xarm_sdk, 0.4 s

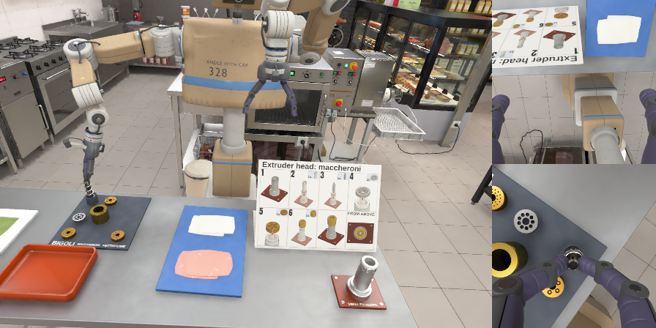R 348 -521 129, 18 -29 -94, -84 -53 0, 6, tips 0 -12 146, 0 10 146. L 393 115 436, 0 0 -100, 0 -100 0, 126, tips 0 75 146, 0 -74 147. Base. Camera 1232 30 766, -85 2 -53, -1 100 6
right.set_servo_cartesian([348.0, -521.3, 129.2, 179.9, -19.8, -57.6])
right.set_gripper_position(38)
right.move_thumb(0.0, -12.3, 145.7)
right.move_index(0.0, 10.0, 146.4)
left.set_servo_cartesian([393.2, 115.1, 435.8, -179.9, 0.1, 0.0])
left.set_gripper_position(850)
left.move_thumb(0.0, 74.6, 146.0)
left.move_index(0.0, -74.1, 146.5)
base.move(0.0, 0.0, 0.0)

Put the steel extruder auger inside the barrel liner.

right.set_servo_cartesian([347.7, -521.3, 144.6, 180.0, -19.8, -57.6])
right.set_gripper_position(0)
right.move_thumb(0.0, 4.7, 137.7)
right.move_index(0.0, -15.0, 133.4)
left.set_servo_cartesian([393.3, 115.1, 435.8, -179.9, 0.1, 0.0])
